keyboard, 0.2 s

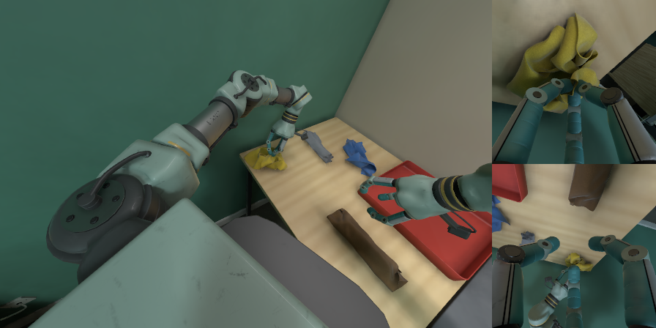R 342 401 207, -13 91 40, -97 -4 -22, 44, tips 0 -30 147, 26 15 147, -26 15 147. L 118 529 503, -32 90 -30, 27 -22 -94, 1, tips 0 8 148, 8 -5 148, -7 -4 148. Base. Camera 591, 0 77 64, 100 0 0

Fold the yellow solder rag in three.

R> x1 L> d1 r13 s1 q1 l1
